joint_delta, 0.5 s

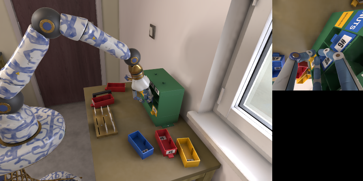R joints -1 31 -1 92 2 39 -1, 636 8 114, 32 2 -95, 95 0 32, 12, tips 0 -15 146, 12 4 145, -13 5 146. Torso joints 514. Base. Camera 347 -651 619, 28 80 -53, 95 -31 4

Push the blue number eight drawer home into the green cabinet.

R503450500574500487495511t500498500i504512503m498505501 B500500500
